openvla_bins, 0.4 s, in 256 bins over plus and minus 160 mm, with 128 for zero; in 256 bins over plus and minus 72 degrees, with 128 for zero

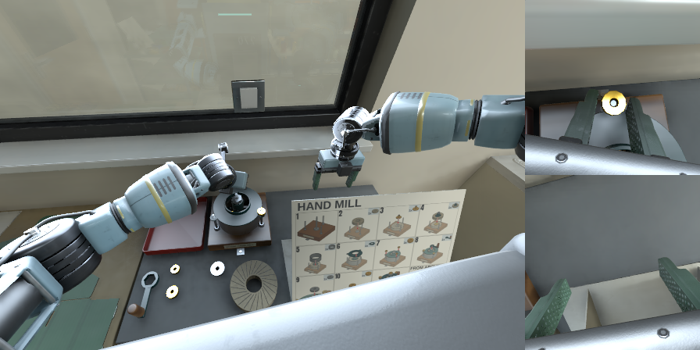R 217 29 640, 1 72 70, 100 -7 6, 97. L -89 25 701, 12 15 98, 98 14 -14, 32. Base. Head -12 45. Camera 1434, 0 -71 -71

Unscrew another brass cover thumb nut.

128 128 128 128 128 128 224 128 128 128 128 137 136 74 128 128 128 128 128
